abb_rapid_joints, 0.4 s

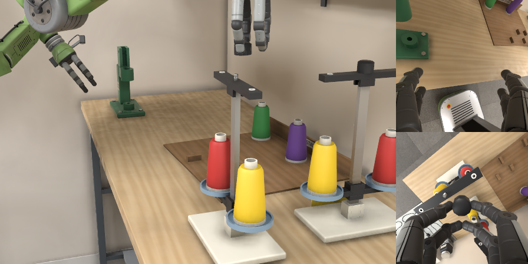R joints 55 47 59 13 73 -161 -30, 408 -663 375, 3 -2 -100, 68 73 1, 25, tips 18 -20 146, 18 21 146, -18 6 142, -18 -6 142. L joints 39 -34 21 130 94 -136 105, 345 198 147, 45 -47 -76, -32 -88 35, 126, tips 18 74 147, 18 -74 147, -18 -74 147, -18 74 147. Torso joints 758. Base. Camera -117 -1440 516, 45 84 -31, 88 -47 -1
T_ROB_R: MoveAbsJ [55.3,47.3,58.7,13.2,72.6,-160.9,-30.4], vmax, fine, tool0;
T_ROB_R: g_MoveTo 25.2;
T_ROB_R: Set_thumb [18.2,-20.5,146.0];
T_ROB_R: Set_index [18.4,20.7,146.5];
T_ROB_R: Set_middle [-18.4,6.4,141.7];
T_ROB_R: Set_ring [-18.4,-6.3,141.7];
T_ROB_L: MoveAbsJ [38.9,-33.6,20.5,129.8,94.2,-136.0,105.4], vmax, fine, tool0;
T_ROB_L: g_MoveTo 126.1;
T_ROB_L: Set_thumb [18.4,74.0,146.6];
T_ROB_L: Set_index [18.4,-74.1,146.5];
T_ROB_L: Set_middle [-18.4,-74.1,146.5];
T_ROB_L: Set_ring [-18.4,74.1,146.5];
Set_torso [757.6];
Set_base [0.0,0.0,0.0];

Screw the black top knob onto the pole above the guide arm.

T_ROB_R: MoveAbsJ [57.9,48.4,53.3,15.2,70.0,-159.7,-48.2], vmax, fine, tool0;
T_ROB_R: g_MoveTo 10.5;
T_ROB_R: Set_thumb [18.2,-6.7,141.1];
T_ROB_R: Set_index [18.4,0.4,139.2];
T_ROB_R: Set_middle [-18.4,2.6,140.1];
T_ROB_R: Set_ring [-18.4,-2.5,140.1];
T_ROB_L: MoveAbsJ [38.9,-33.5,20.6,129.6,94.3,-136.1,105.6], vmax, fine, tool0;
Set_base [-0.1,-0.1,0.0];
